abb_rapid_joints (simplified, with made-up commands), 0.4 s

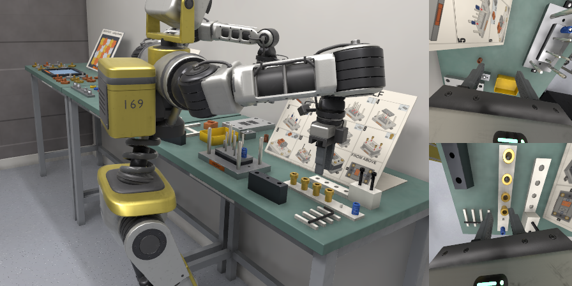R joints 112 49 -119 116 -81 73 -56, 392 -198 99, 0 1 -100, 88 47 0, 34. L joints 114 49 -108 103 -75 87 -26, 441 220 176, 0 0 -100, -98 -22 0, 68. Torso joints 422. Base. Camera -265 -1011 488, 38 87 -32, 92 -38 4
T_ROB_R: MoveAbsJ [112.5,49.0,-118.8,116.3,-81.5,73.3,-55.7], v10, fine, tool0;
T_ROB_R: g_MoveTo 34.0;
T_ROB_L: MoveAbsJ [113.8,48.8,-107.9,102.9,-74.7,86.7,-26.0], v10, fine, tool0;
T_ROB_L: g_MoveTo 67.8;
Set_torso [421.7];
Set_base [0.0,0.0,0.0];

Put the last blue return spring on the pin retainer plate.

T_ROB_R: MoveAbsJ [110.5,58.2,-123.4,106.6,-84.1,71.9,-73.6], v300, fine, tool0;
T_ROB_L: MoveAbsJ [113.8,48.8,-108.0,102.9,-74.8,86.7,-26.0], v10, fine, tool0;
